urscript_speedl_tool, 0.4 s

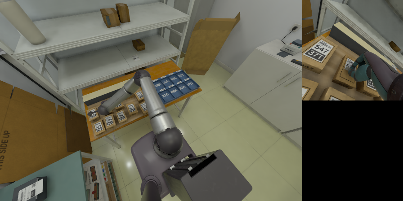R -400 799 445, -8 99 9, -43 -12 90, 0, tips 15 40 124, 16 53 124, 7 44 67, -10 42 58, -22 41 53. Base. Camera 1618, 0 83 56, 100 0 0

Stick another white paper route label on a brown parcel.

speedl(in_tool([-0.002, 0.007, 0.004, 0.05, -0.04, -0.07]), a=5)
rq_move(255)
set_thumb([0.001, -0.013, 0.001])
set_index([0.000, 0.013, 0.001])
set_middle([0.000, 0.000, 0.000])
set_ring([0.000, 0.000, 0.000])
set_little([0.000, 0.000, 0.000])
set_base([0.000, 0.000, 0.000])
